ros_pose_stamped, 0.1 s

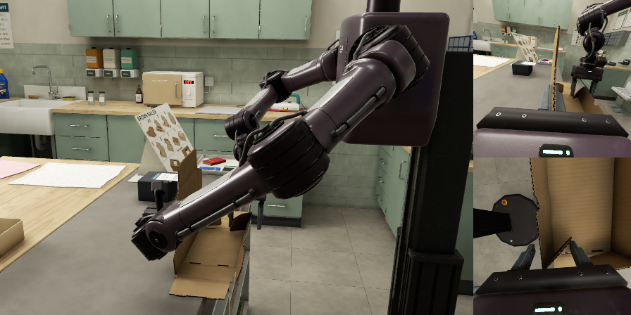R 358 -77 37, 0 17 -98, 100 1 0, 70. L 498 85 142, 0 -100 -7, -100 -1 3, 2. Base. Camera 241 996 517, 13 -96 -26, -99 -14 2
right_pose: {position: {x: 0.3582, y: -0.0766, z: 0.0372}, orientation: {x: -0.701, y: -0.707, z: -0.062, w: 0.061}}
right_gripper: {position: 0.0699}
left_pose: {position: {x: 0.4982, y: 0.0847, z: 0.1422}, orientation: {x: 0.525, y: -0.509, z: 0.477, w: 0.488}}
left_gripper: {position: 0.0024}
base: {forward: 0.0000, left: 0.0000, turn_left: 0.000}

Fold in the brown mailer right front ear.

right_pose: {position: {x: 0.3601, y: -0.0638, z: 0.0382}, orientation: {x: -0.701, y: -0.708, z: -0.063, w: 0.060}}
right_gripper: {position: 0.0598}
left_pose: {position: {x: 0.4960, y: 0.0867, z: 0.1364}, orientation: {x: 0.529, y: -0.507, z: 0.472, w: 0.490}}
left_gripper: {position: 0.0000}
base: {forward: 0.0002, left: 0.0002, turn_left: 0.000}
